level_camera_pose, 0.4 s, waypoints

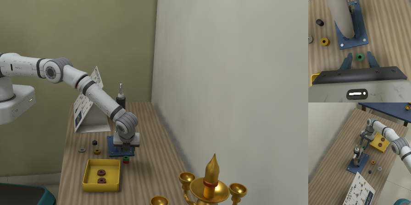R -82 710 1219, -2 87 50, 100 -1 6, 46. Camera 767, 2 36 93, 100 -6 0
R480677555498587550600499506046

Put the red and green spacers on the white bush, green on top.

R480686555498587550600499506046
